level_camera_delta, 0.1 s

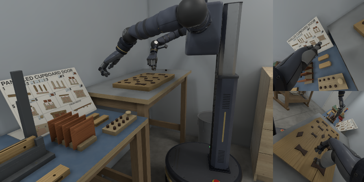R 140 213 1424, 5 100 -4, -39 -2 -92, 18, tips 14 30 124, 23 63 126, 6 63 125, -10 40 66, -22 39 59. L -122 160 863, 0 100 0, 95 0 -30, 0, tips 64 -96 80, 23 -81 105, 5 -84 111, -13 -78 106, -32 -69 91. Base. Camera 1133, -1 27 96, 100 5 0

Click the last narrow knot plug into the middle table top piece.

R500500500500500500504t500496501i500506501m499497498r500500500l500500500 L500500500t499500500i500500500m500500500r500500500l500499501 B500500500
